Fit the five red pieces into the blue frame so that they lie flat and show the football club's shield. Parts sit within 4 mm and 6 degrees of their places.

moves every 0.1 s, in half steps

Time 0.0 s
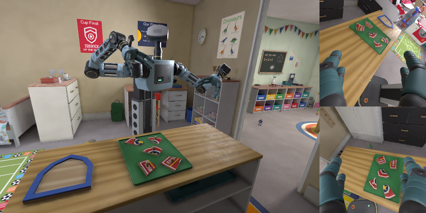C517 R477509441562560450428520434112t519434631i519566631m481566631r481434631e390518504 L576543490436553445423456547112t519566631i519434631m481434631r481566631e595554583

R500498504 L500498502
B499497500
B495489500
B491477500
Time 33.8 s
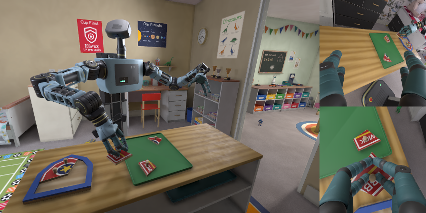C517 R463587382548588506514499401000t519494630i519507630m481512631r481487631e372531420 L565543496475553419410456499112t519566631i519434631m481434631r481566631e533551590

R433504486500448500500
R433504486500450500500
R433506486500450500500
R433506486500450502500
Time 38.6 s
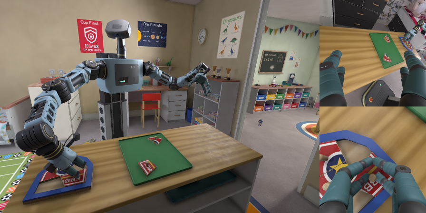C517 R423604373519588543592499461000t519494630i519507630m481512631r481487631e385538418 L565543496475553419410456499112t519566631i519434631m481434631r481566631e533551590

Rt500490501i500509501m500505500r500496500
Rt500489501i500511501m500506500r500495500
Rm500506500r500495500
Rm500505500r500495500
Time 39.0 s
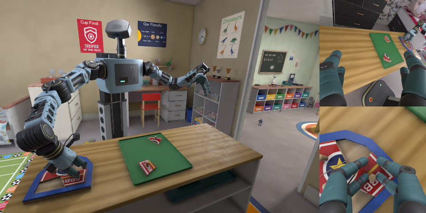C517 R423605373519588543592499461015t519484631i519515631m481515631r481485631e385538418 L565543496475553419410456499112t519566631i519434631m481434631r481566631e533551590

Rt500499500m500504500r500496500
Rm500501500r500496501
R500494504500502500500t500497500i500503500m500503500r500494501
R501482506m500502500r500494501e490490499
R509468513500506500500r500496500e474482500
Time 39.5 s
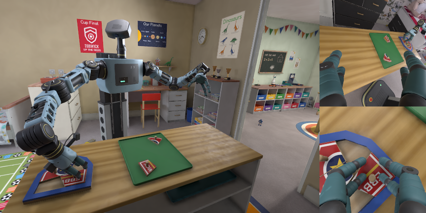C517 R423604373520588543592499460024t519480631i519520631m481520631r481478631e384538418 L565543496475553419410456499112t519566631i519434631m481434631r481566631e533551590

R520456524500510500500r500500499
R536450540500516500500r500502500
R555448559500522500500r500502500
R571452577500530498500
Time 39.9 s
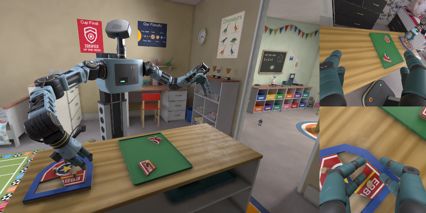C517 R429597378522588541588499453026t519479631i519521631m481521631r481478631e376534419 L565542496475553419410456499112t519566631i519434631m481434631r481566631e533551590

R582460590500536498500
R589468597500538498500
R593474599500540500500
R595480599502540500500
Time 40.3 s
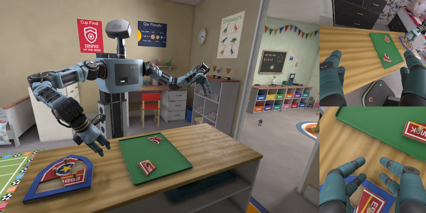C517 R443591392530589535577499436026t519479631i519521631m481521631r481479631e368531421 L565542496475553419410456499112t519566631i519434631m481434631r481566631e533551590

R595486599502542498500
R595490601502542498500e504500498
R595494601500542498500e517504494
R597496601500542498500
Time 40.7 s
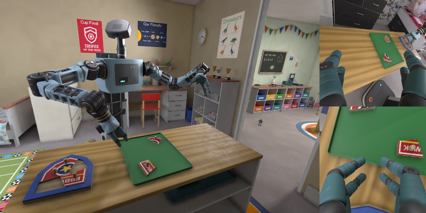C517 R459589408537589527560500420026t519479631i519521631m481521631r481479631e368531421 L565542496475553419410456499112t519566631i519434631m481434631r481566631e533551590

R597500599500542498500
R597502599500542498500
R597504599500540498500
R595508599500540498500
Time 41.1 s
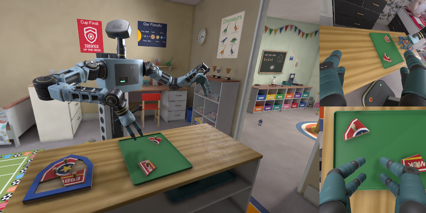C517 R475590424542589517539499408026t519479631i519521631m481521631r481479631e376535419 L565543496475553419410456499112t519566631i519434631m481434631r481566631e533551589

R595512601500542498500
R591516597500540498500
R586522592500538498500
R575526579500534500500
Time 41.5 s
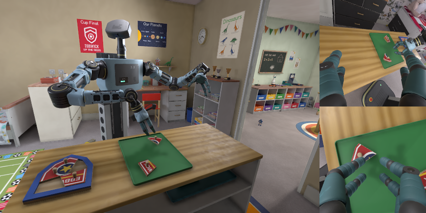C517 R491593440545589508518500402026t519479631i519521631m481521631r481479631e391543419 L565543497475553419410456499112t519566631i519434631m481434631r481566631e533551590

R560528566500528500500e581536518
R544528546500520500500
R525526528500512498500
R511520515500508498500
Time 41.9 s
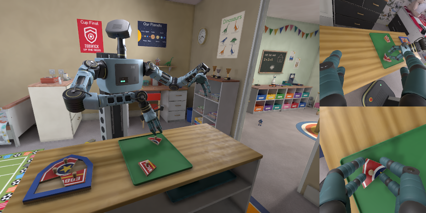C517 R500597449545589502504500400026t519479631i519521631m481521631r481479631e402548422 L565543497475553419410456499112t519566631i519434631m481434631r481566631e533550590

hold
hold
R498500500500500500500
hold
hold
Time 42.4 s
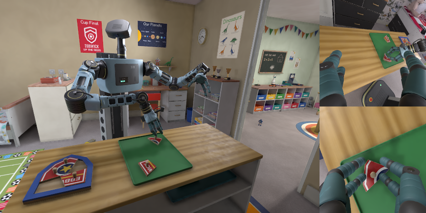C517 R500599450545589501503500400026t519479631i519521631m481521631r481479631e403549423 L565543497475553419410456499112t519566631i519434631m481434631r481566631e533551590

hold
hold
hold
R496500498
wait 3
R498514500
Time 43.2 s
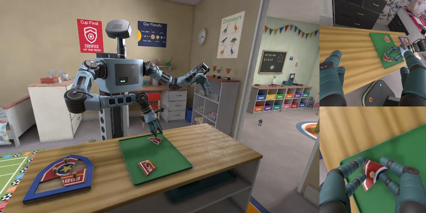C517 R500599449545589501503500400026t519479631i519521631m481521631r481479631e403549422 L565543497475553419410456499112t519566631i519434631m481434631r481566631e533551590

R498528500t500501500i500499500r500501500
R498536500t500504499i500494499m500494499r500506499
R498536502t500505500i500495500m500495500r500505500
R498528500t500505500i500495500r500505500
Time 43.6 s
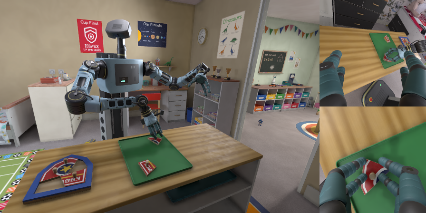C517 R500604449545589501503500400019t519482631i519517631m481518631r481482631e403551423 L565543497475553419410456499112t519566631i519434631m481434631r481566631e533551590

R498520502t500504500i500496500m500496500r500504500
R498510502t500505500i500495500m500496500r500505500
Rt500505500i500495500m500495500r500505500
Rt500505500i500495500m500496500
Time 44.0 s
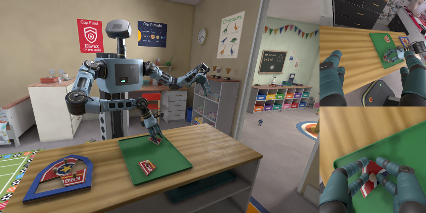C517 R500607449545589501503500400009t519487631i519513631m481514631r481486631e403552424 L565543497475553419410456499112t519566631i519434631m481434631r481566631e533551590

Rt500505500i500495500m500495500r500505500
Rt500505500i500495500m500501500r500500499
Rt500505500i500495500m500501500r500500499
Rt500501500i500499500m500498499r500502499
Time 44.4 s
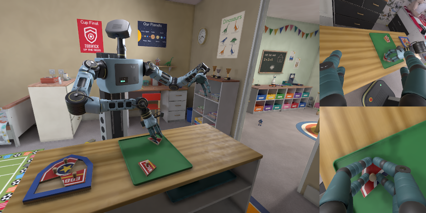C517 R500606449545589501503500400000t519493631i519508631m481513631r481487631e403552424 L565543497475553419410456499112t519566631i519434631m481434631r481566631e533551590

Rt500502499i500495498m500493498r500508498
Rt500504497i500493496m500490497r500510497
Rr500510497
R498500500t500502499i500497498m500494498r500507498
R498498500m500494498
R498494500i500497499
R496484500
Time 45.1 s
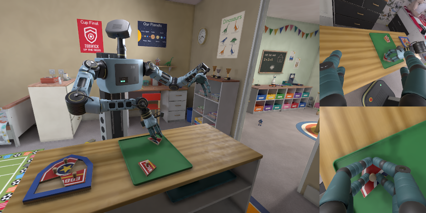C517 R500606449545589501503500400000t519493630i519507630m481512631r481488631e403552424 L565543497475553419410456499112t519566631i519434631m481434631r481566631e533551590

R492470495
R483454488500504500500
R468444475500508500500
R450436459500512500500e450460477
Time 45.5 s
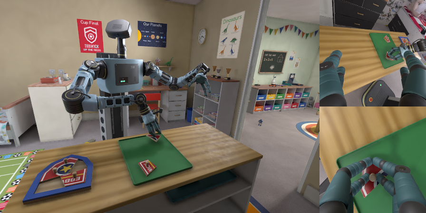C517 R497599447545589500500500400000t519493630i519507630m481512631r481488631e400550422 L565543497475553419410456499112t519566631i519434631m481434631r481566631e533551590

R429438445500516500500
R412444432500520500500
R401456422500524500500
R395464418500526500500
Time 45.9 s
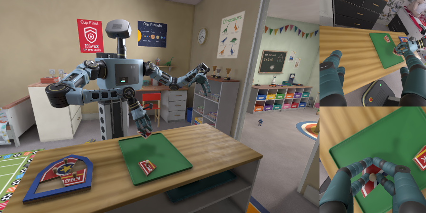C517 R483590435546589495488500401000t519493630i519507630m481512631r481488631e386542419 L565543497475553419410456499112t519566631i519434631m481434631r481566631e533551590

R393474416500526500500
R392480414500526502500
R390488413500526502500
R390492413500526502500
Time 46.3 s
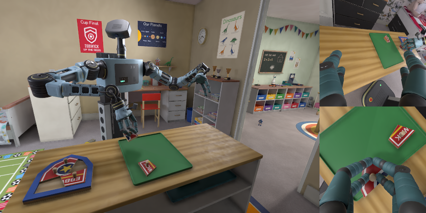C517 R465587421544589488474500403000t519493630i519507630m481512631r481488631e367532422 L565543496475553419410456499112t519566631i519434631m481434631r481566631e533551590

R392496414500526502500
R392500414498526500500
R391504416498526500500
R391510416498526500500
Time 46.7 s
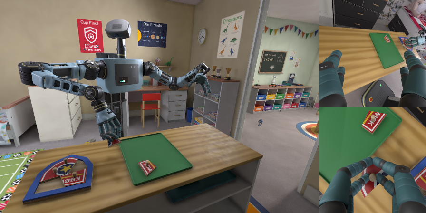C517 R448587406542589481460500408000t519493630i519507630m481512631r481488631e353520429 L565543496475553419410456499112t519566631i519434631m481434631r481566631e533551589

R391514416500526502500
R391520416500526502500
R397526420500526502500e475472528
R404532427498524500500e482484522
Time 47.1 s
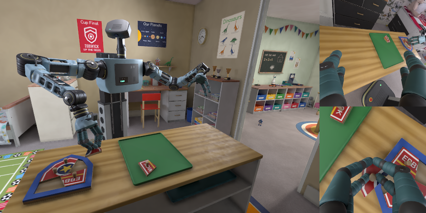C517 R432590394539589477448500414000t519493630i519507630m481512631r481488631e346511435 L565543496475553419410456499112t519566631i519434631m481434631r481566631e533551589

R419536438498520500500
R436540452498516500500
R457538468
R475532484500506502500
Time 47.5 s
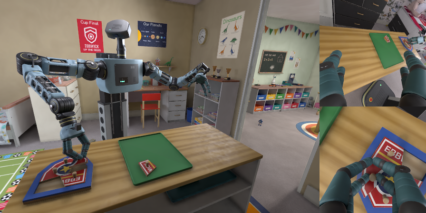C517 R421597385537589472440500420000t519493630i519507630m481512631r481488631e345510437 L565542496475553419410456499112t519566631i519434631m481434631r481566631e533551589

R489522493
hold
hold
hold
hold
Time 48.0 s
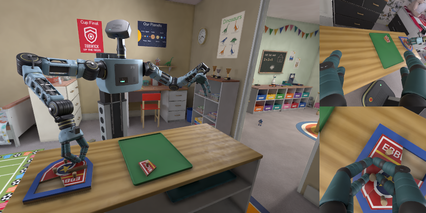C517 R419600384536589472439499421000t519493630i519507630m481512631r481488631e345511436 L565543496475553419410456499112t519566631i519434631m481434631r481566631e533551589

hold
hold
R502498504
hold
hold
R500498502
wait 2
R500504502
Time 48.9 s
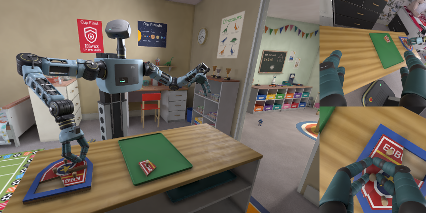C517 R420600384536589472439499421000t519493630i519507630m481512631r481488631e345511436 L565543496475553419410456499112t519566631i519434631m481434631r481566631e533551589

R500508502
R500512504
R498514502
R498514502
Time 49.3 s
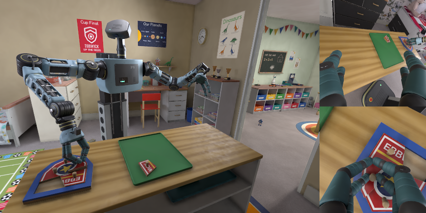C517 R420601384536589472439499420000t519493630i519507630m481512631r481488631e346512436 L565543496475553419410456499112t519566631i519434631m481434631r481566631e533551589

R498514502
R498514502
R500512502
hold
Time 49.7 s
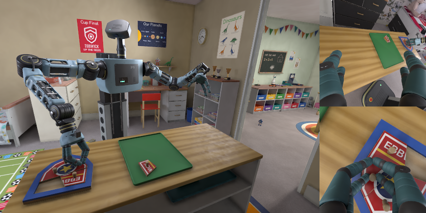C517 R420604384536589472439499421000t519493630i519507630m481512631r481488631e346513435 L565543496475553419410456499112t519566631i519434631m481434631r481566631e533551589

R500502502
hold
Rr500506498
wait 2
Rt500501499i500498499m500495498r500505498
Rt500496500i500503500m500499499r500501499
Rt500490501i500509501m500504500r500496500
Rt500489501i500511501m500505500r500494500
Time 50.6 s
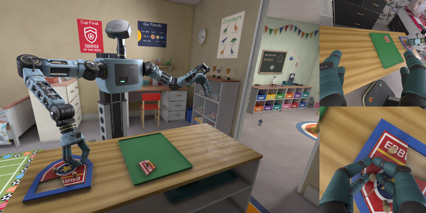C517 R420605384536589472439499421003t519490631i519509631m481513631r481487631e347513435 L565543496475553419410456499112t519566631i519434631m481434631r481566631e533551589

Rm500506500r500494500
Ri500505500m500504500r500494500
Rm500502500r500495500
hold
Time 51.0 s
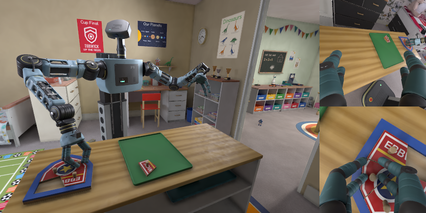C517 R420605384536589472439499421019t519482631i519517631m481518631r481482631e347513435 L565543496475553419410456499112t519566631i519434631m481434631r481566631e533551589

R500494500t500497500i500504500m500503500r500494500
R502484502500502500500
R510468501500504500500i500503500r500498500
R522454502500506500500r500501500
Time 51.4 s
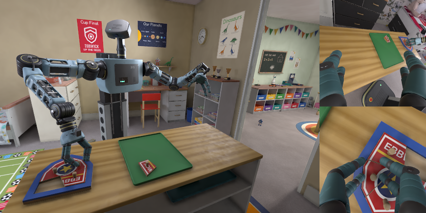C517 R421602384535589472438499421026t519479631i519521631m481521631r481477631e346513435 L565542496475553419410456499112t519566631i519434631m481434631r481566631e533551589

R544444504500512500500r500502500
R570442507500520498500r500502500
R596446507498526498500
R614456509498532498500
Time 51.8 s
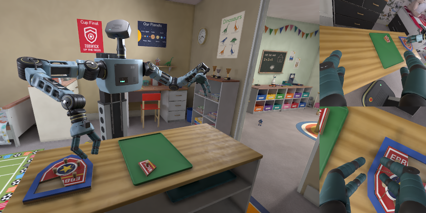C517 R432593385532589468430500429026t519479631i519521631m481521631r481479631e348515433 L565542496475553419410456499112t519566631i519434631m481434631r481566631e533551589

R624468508496534498500
R630478508496536498500
R632486508496536496500e616580445
R634494510496536496500e629574452
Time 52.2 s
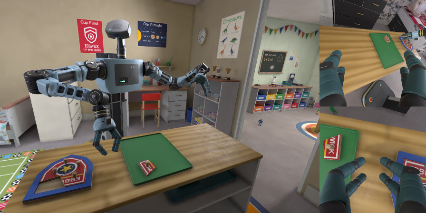C517 R454590385526588461417500444026t519479631i519521631m481521631r481479631e362528423 L565543496475553419410456499112t519566631i519434631m481434631r481566631e533551589

R631502512496536498500
R631508512496536498500
R627516512496536498500
R619524513496534498500
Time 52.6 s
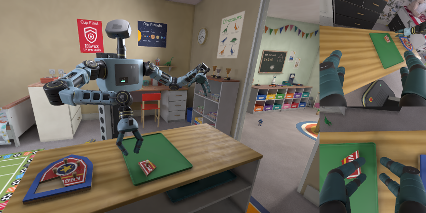C517 R473591386519588456408500460026t519479631i519521631m481521631r481479631e386539418 L565543496475553419410456499112t519566631i519434631m481434631r481566631e533551590

R603530512496528498500
R581534510496522500500
R558534507498516500500
R534530503
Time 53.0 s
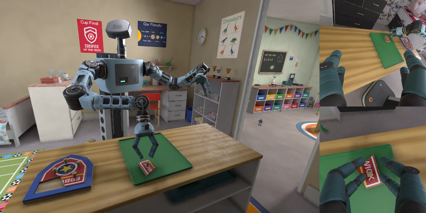C517 R488596388512587452403500475026t519479631i519521631m481521631r481479631e405545420 L565543497475553419410456499112t519566631i519434631m481434631r481566631e533551590

R514524501
hold
R498506500498500498500
hold
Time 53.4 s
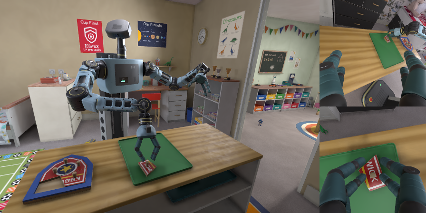C517 R490599388512587452403500476026t519479631i519521631m481521631r481479631e407546422 L565543497475553419410456499112t519566631i519434631m481434631r481566631e533551590

hold
R498500502500500500500
R498502502
R498514502e507516509
R498526500t500501500i500499500m500499500e504530516
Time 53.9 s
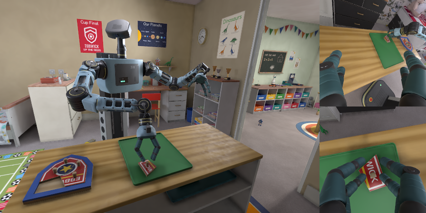C517 R490599388512587451403500476026t519479631i519521631m481521631r481479631e407547422 L565543497475553419410456499112t519566631i519434631m481434631r481566631e533551590

R498536500t500504499i500494499m500494499r500505499e504534518
R498536500t500505500i500495500m500495500r500504500e504530516
R498528500t500505500i500495500m500495500r500504500e505524514
R498520502t500505500i500495500m500495500r500504500e505520513
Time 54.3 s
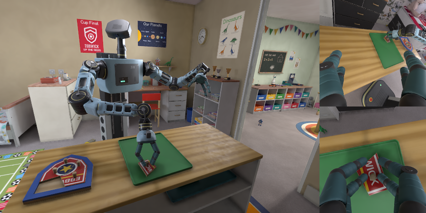C517 R490605388512587452403500476017t519483631i519517631m481517631r481482631e408552425 L565543497475553419410456499112t519566631i519434631m481434631r481566631e533551590

Rt500505500i500495500m500495500r500504500
Rt500505500i500495500m500495500r500504500
Rt500505500i500495500m500495500r500504500
Rt500505500i500495500m500495500r500504500
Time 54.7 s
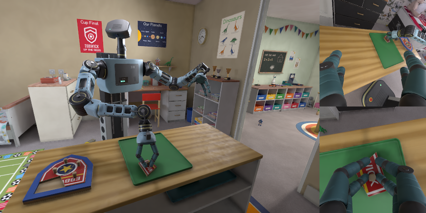C517 R490606388512587452403500476006t519489631i519511631m481512631r481486631e408553425 L565543497475553419410456499112t519566631i519434631m481434631r481566631e533551590

Rt500505500i500495500m500499500r500499500
Rt500505500i500495500
Rt500501500i500499500m500497499r500502500
Rt500503498i500495497m500492497r500508497
Rt500502498i500496497m500493497r500507498
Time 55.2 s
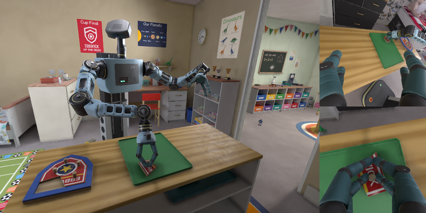C517 R490606388512587452403500476000t519493631i519507631m481511631r481486631e408553425 L565543497475553419410456499112t519566631i519434631m481434631r481566631e533551590

Rt500504497i500493496m500490496r500509496
Rt500502499i500497498m500494498r500506498
Ri500497499
R498496500e503508506
R498488500e501510506
R494476499500498500500e498508504
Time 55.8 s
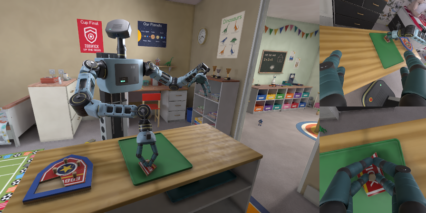C517 R490606388512587452403500476000t519494630i519507630m481511631r481486631e408554426 L565543497475553419410456499112t519566631i519434631m481434631r481566631e533550590

R486458497500494500500
R471442491500488500500
R449434483500478500500
R426434475500466500500
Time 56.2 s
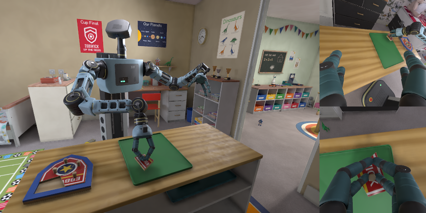C517 R487598387515587452405500470000t519494630i519507630m481511631r481486631e402553424 L565543497475553419410456499112t519566631i519434631m481434631r481566631e533551590

R409442467500458500500
R399452464500452500500
R393462462500450500500
R393470462500450500500
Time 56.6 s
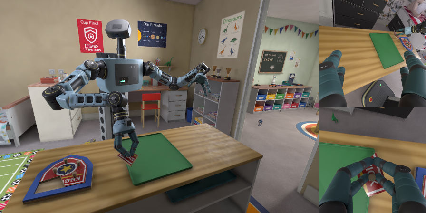C517 R469589380528587458417500444000t519494630i519507630m481511631r481486631e382545421 L565542496475553419410456499112t519566631i519434631m481434631r481566631e533551590

R391478462500450500500
R391484464500448500500
R391490464500448500500
R391494464500448500500
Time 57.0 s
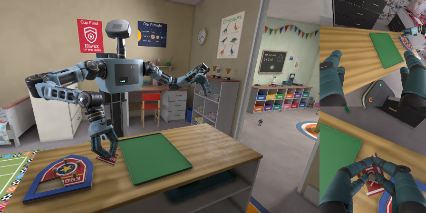C517 R454587375537587467434500425000t519494630i519507630m481511631r481486631e363533424 L565542496475553419410456499112t519566631i519434631m481434631r481566631e533551590

R391498464500450500500
R393500464500450500500
R393504462500450500500
R393508464500450500500
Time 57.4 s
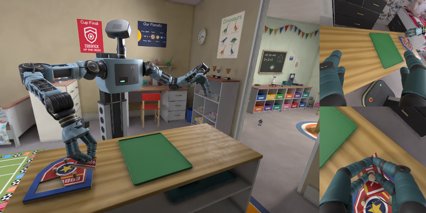C517 R436588369545587479458500409000t519494630i519507630m481511631r481486631e354521428 L565542496475553419410456499112t519566631i519434631m481434631r481566631e533551590

R391514464500450500500
R393520466500450500500
R398528468498452498500
R408534473498456498500
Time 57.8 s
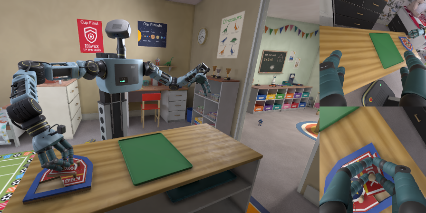C517 R417592363550586494488500401000t519494630i519507630m481511631r481486631e353519429 L565542496475553419410456499112t519566631i519434631m481434631r481566631e533551589

R426540479498464500500
R443542485500472502500
R467536491500482502500
R482528496
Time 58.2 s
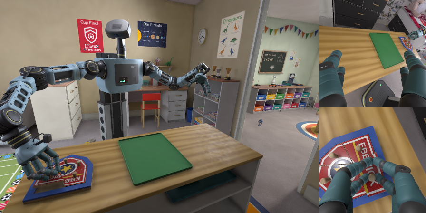C517 R408598360550586502503500400000t519494630i519507630m481511631r481486631e355525428 L565542496475553419410456499112t519566631i519434631m481434631r481566631e533551589

hold
hold
R500500504
hold
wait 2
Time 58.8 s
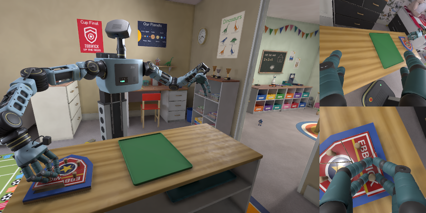C517 R407600360550587502504500400000t519494630i519507630m481511631r481486631e356526427 L565542496475553419410456499112t519566631i519434631m481434631r481566631e533551590

R500502502
R500508504498500500500
R500512504
R500514504
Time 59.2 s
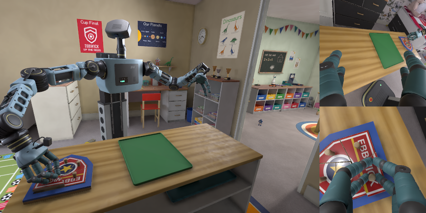C517 R407601360550587501504499400000t519494630i519507630m481511631r481486631e356527427 L565542496475553419410456499112t519566631i519434631m481434631r481566631e533551589

R500514502
R500514502
R500512502
R500510502
